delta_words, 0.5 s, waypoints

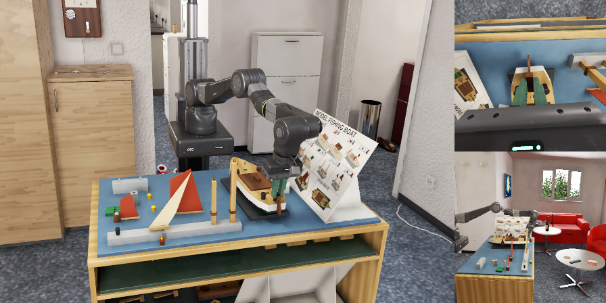R 169 589 1209, -7 98 21, -95 0 -31, 11. Base. Camera 713, 1 35 94, 100 -3 0

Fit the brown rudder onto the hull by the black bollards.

R down 13 close 11 B500500500
